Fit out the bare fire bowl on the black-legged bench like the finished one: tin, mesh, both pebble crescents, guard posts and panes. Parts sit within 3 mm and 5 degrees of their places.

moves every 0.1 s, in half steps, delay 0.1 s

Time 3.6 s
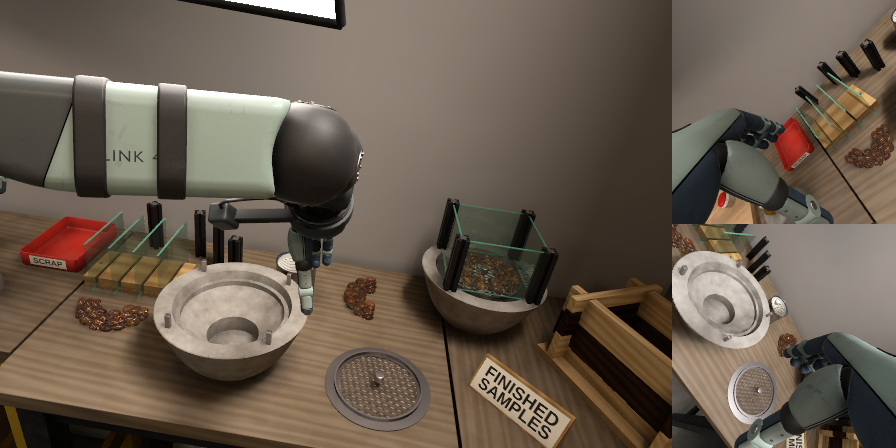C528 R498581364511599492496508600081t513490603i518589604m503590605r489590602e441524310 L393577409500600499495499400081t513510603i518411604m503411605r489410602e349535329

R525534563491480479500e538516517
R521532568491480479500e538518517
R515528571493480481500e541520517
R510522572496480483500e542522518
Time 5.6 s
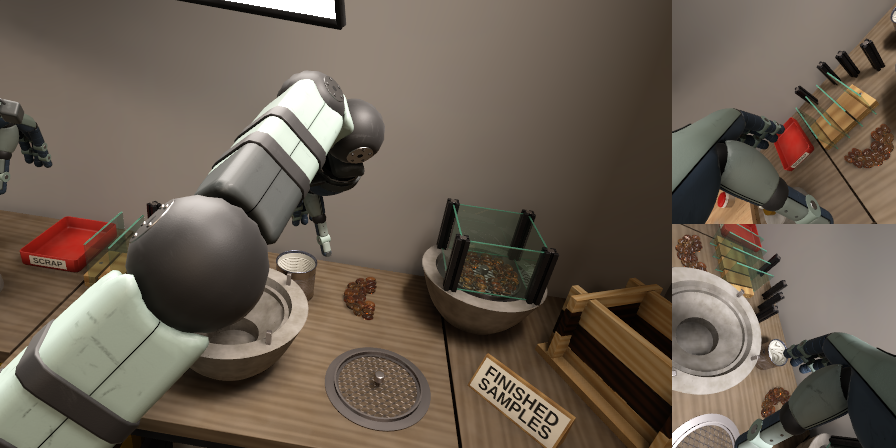C528 R497584399508600499456505590081t513490603i518589604m503590605r489590602e478546316 L393577409500600499495499400081t513510603i518411604m503411605r489410602e349535329

R492492485501498508500e505508504
R492494491500498506500e500506506
R494496495e500504506
hold
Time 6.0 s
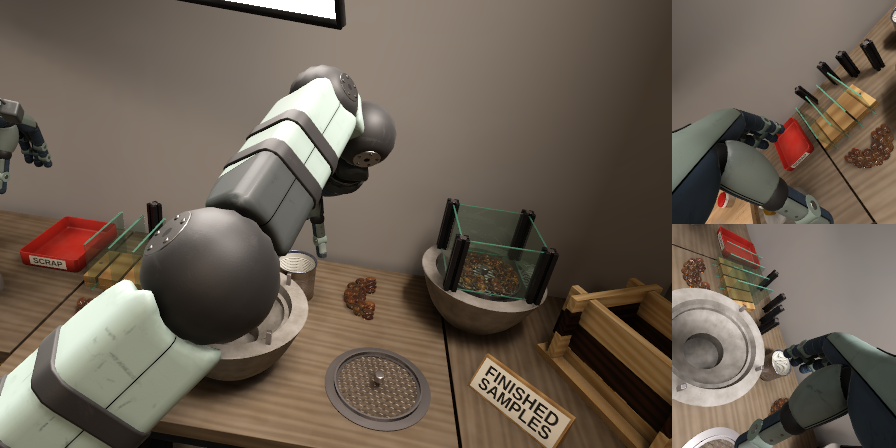C528 R495583396500600500455500589081t513490603i518589604m503590605r489590602e480547316 L393577409500600499495499400081t513510603i518411604m503411605r489410602e349535329

hold
hold
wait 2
R494496495
hold
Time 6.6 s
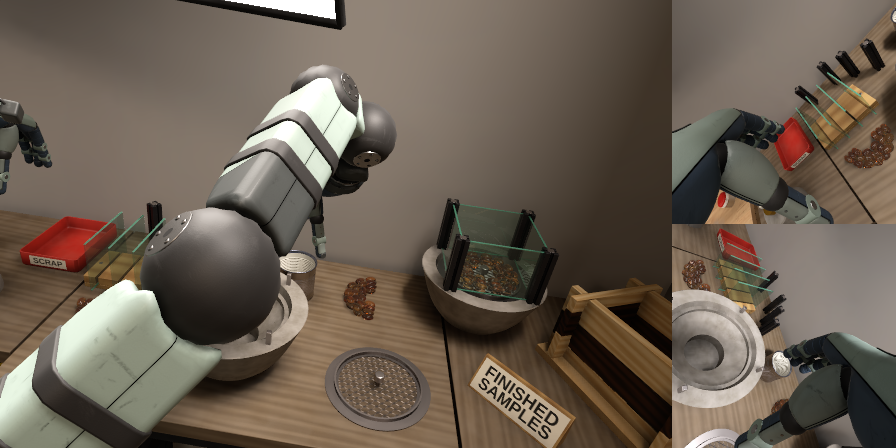C528 R495583396500600500455500589081t513490603i518589604m503590605r489590602e480547316 L393577409500600499495499400081t513510603i518411604m503411605r489410602e349535329

hold
hold
B501499500
B505493499
B511483498
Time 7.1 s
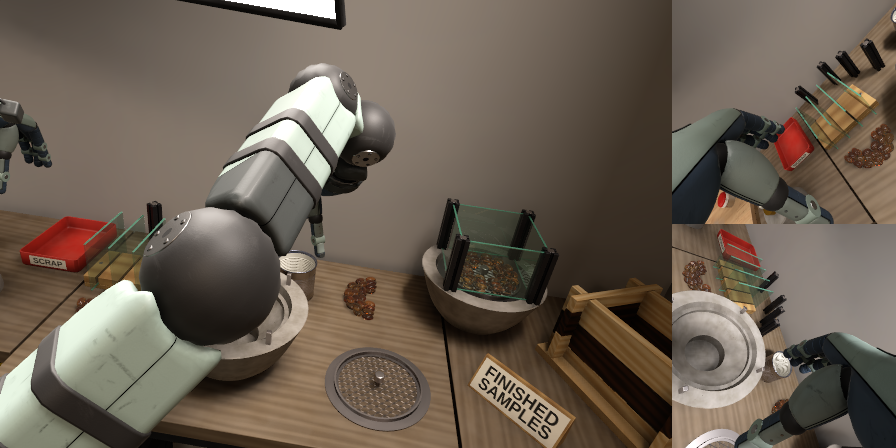C528 R495582396500600500455500589081t513490603i518589604m503590605r489590602e480547316 L393577409500600499495499400081t513510603i518411604m503411605r489410602e349535329

R503502500 B519472496
B525463494
B530455493
B534450493
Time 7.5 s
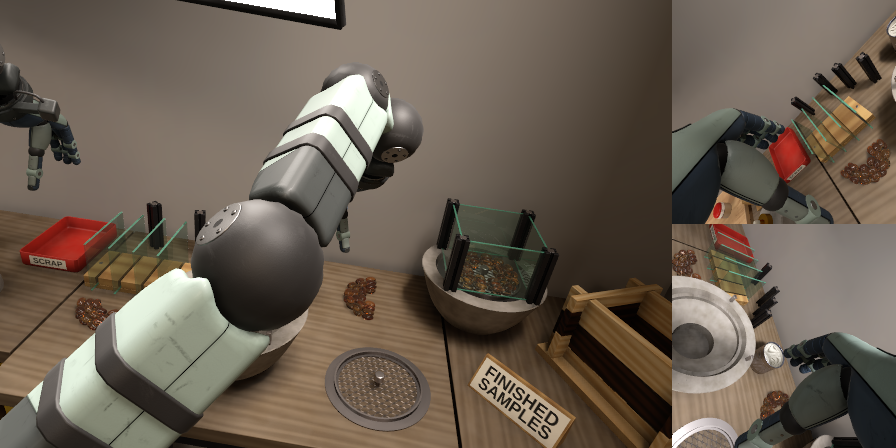C528 R506582401500600500456500590081t513490603i518589604m503590605r489590602e492547322 L404577415501600499494499400081t513510603i518411604m503411605r489410602e361535336

B536447493
B536447492
B536447492
B533452493
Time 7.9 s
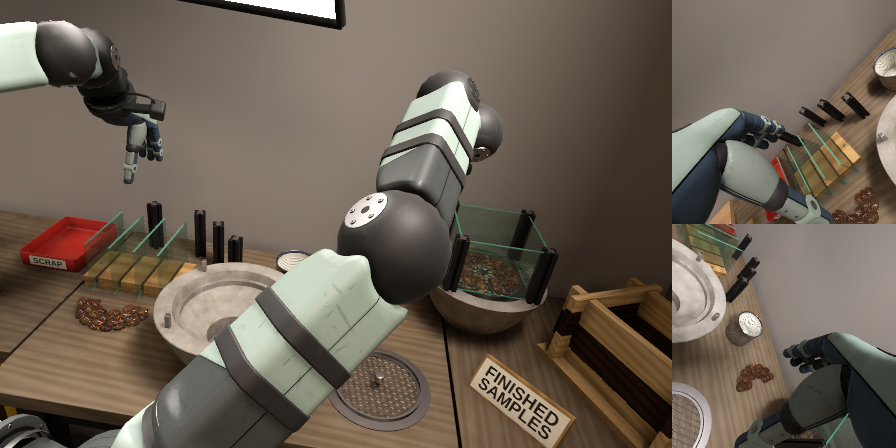C528 R533583412500600500458500591081t513490603i518589604m503590605r489590602e516547332 L432577429500600499491499400081t513510603i518411604m503411605r489410602e385535350

B529457494
B524464495
B517474496
B510485498
